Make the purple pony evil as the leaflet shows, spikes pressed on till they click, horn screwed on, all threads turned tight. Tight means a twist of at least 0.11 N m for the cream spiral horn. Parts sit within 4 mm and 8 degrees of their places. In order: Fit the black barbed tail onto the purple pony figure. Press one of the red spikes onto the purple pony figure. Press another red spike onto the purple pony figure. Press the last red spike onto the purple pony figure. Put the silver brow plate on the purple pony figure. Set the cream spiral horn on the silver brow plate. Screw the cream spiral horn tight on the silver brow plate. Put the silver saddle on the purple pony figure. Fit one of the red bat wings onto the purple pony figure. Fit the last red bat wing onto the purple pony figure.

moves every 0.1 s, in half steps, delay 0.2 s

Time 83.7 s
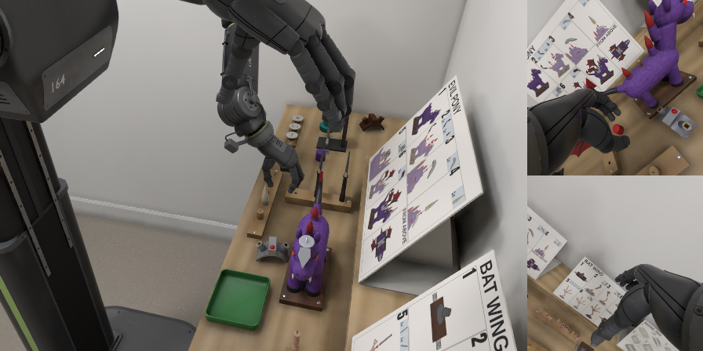C538 R507543336500600500597500476081t513490603i518589604m503590605r489590602l476588586e414494312 L514658449501600500404501527034t513484604i520437605m505438605r491466556l482467550e487573517

L466548590501496502500
L473532563501496502500
L485518537
hold
hold
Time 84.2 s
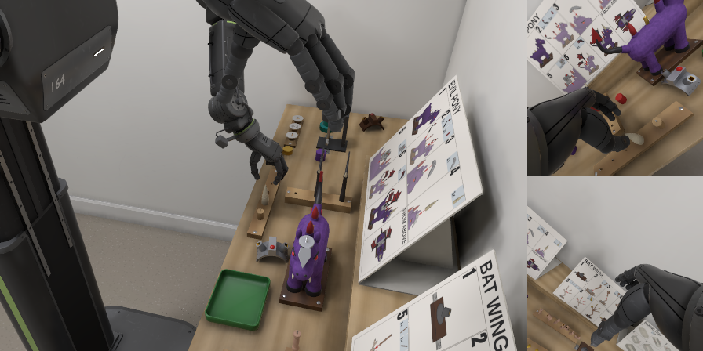C538 R507543336500600500597500476081t513490603i518589604m503590605r489590602l476588586e414494312 L508668468500600500403500523034t513484604i520437605m505438605r491466556l482467550e477573527

hold
hold
hold
L498498499
hold
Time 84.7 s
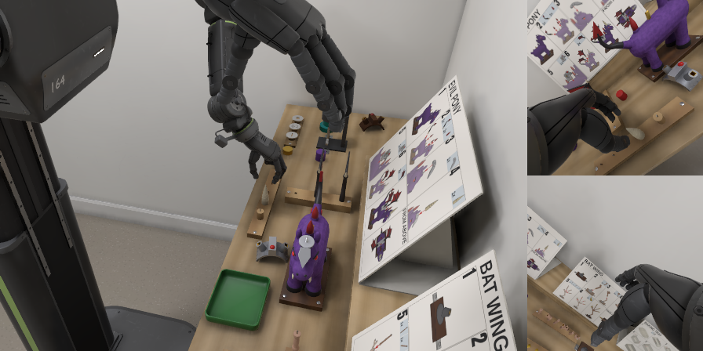C538 R507543336500600500597500476081t513490603i518589604m503590605r489590602l476588586e414494312 L507669469500600500403500523034t513484604i520437605m505438605r491466556l482467550e475572528

L499498496
hold
hold
hold
hold
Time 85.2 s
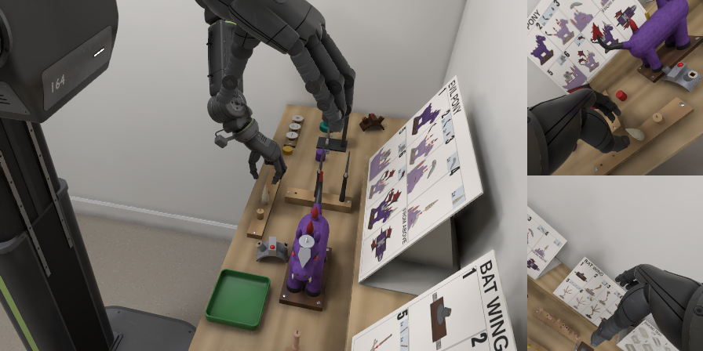C538 R507543336500600500597500476081t513490603i518589604m503590605r489590602l476588586e414494312 L507669469500600500403500523034t513484604i520437605m505438605r491466556l482467550e476573528

hold
L498510501
L498524501
L498546501
L499562502
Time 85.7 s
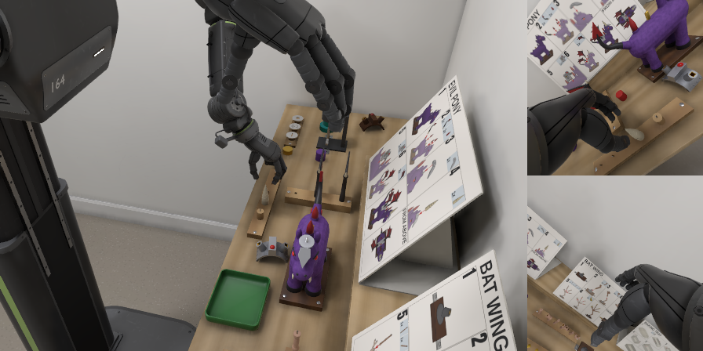C538 R507543336500600500597500476081t513490603i518589604m503590605r489590602l476588586e414494312 L507670469500600500403500523034t513484604i520437605m505438605r491466556l482467550e476573528

L498572501e510544468
L498570501e510542466
L498558501
L496542501
L498524499
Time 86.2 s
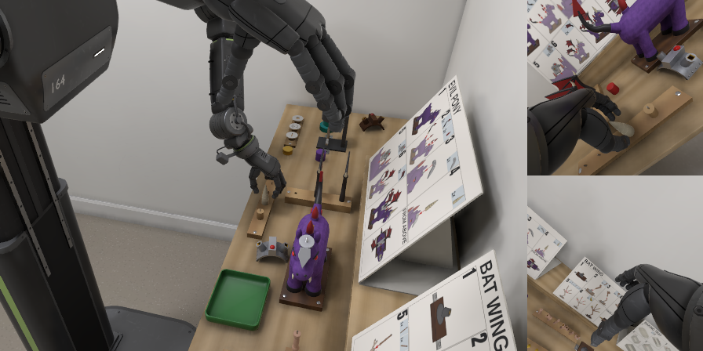C538 R507543336500600500597500476081t513490603i518589604m503590605r489590602l476588586e414494312 L507681469500600500403500523034t513484604i520437605m505438605r491466556l482467550e477580523

hold
hold
L498500501t500497500i500503500m500503500
Lt500495500i500505500m500505500
Lm500505500
